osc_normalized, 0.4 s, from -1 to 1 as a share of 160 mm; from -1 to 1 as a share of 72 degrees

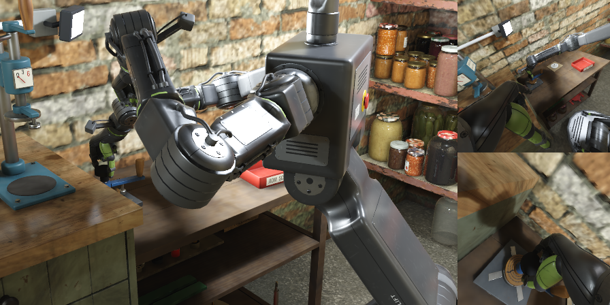R 629 -80 111, 0 0 -100, 93 -37 0, 30, tips 17 15 125, 15 77 126, 7 44 74, -10 40 66, -21 39 59. L 288 226 410, -20 -26 -95, -77 64 -1, 72, tips 15 12 123, 15 -106 124, 6 -44 74, -10 -40 66, -21 -39 60. Base. Camera -222 1167 750, 33 -87 -37, -93 -36 1

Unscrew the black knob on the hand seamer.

[-0.006, 0.003, 0.001, 0.000, 0.001, 0.577, 0.70, 0.002, 0.076, -0.016, 0.006, -0.072, -0.022, 0.000, 0.000, -0.024, 0.001, 0.000, -0.018, 0.008, 0.003, -0.017, 0.002, 0.000, 0.000, 0.000, 0.000, 0.000, -0.50, 0.000, 0.000, 0.000, 0.000, 0.000, 0.000, 0.000, 0.000, 0.000, 0.000, 0.000, 0.000, 0.000, 0.000, 0.000, 0.000, 0.000, 0.000]
